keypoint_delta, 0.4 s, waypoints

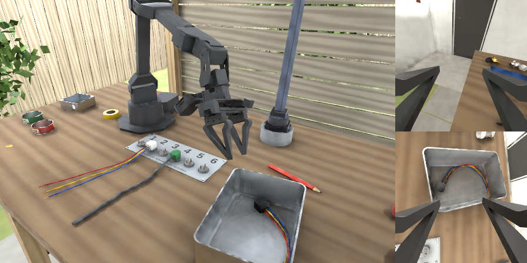R 71 281 455, 19 85 -50, -54 -33 -78, 66. L 691 252 267, -35 28 -89, -94 -4 35, 66. Camera 1273, -1 46 89, 100 1 0

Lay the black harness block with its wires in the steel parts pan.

R487489521512491486507489490 L500500500
